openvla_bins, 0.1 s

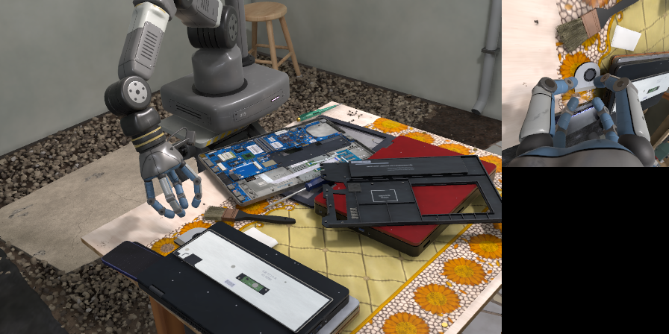R -130 76 1103, 40 89 20, -1 23 -97, 35, tips 0 -24 123, 25 0 123, 0 24 123, -24 0 124. Camera 1410, -7 -85 -52

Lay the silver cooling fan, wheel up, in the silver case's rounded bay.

134 135 125 125 132 127 50 128 131 127 124 128 126 128 124 126 132 128 126
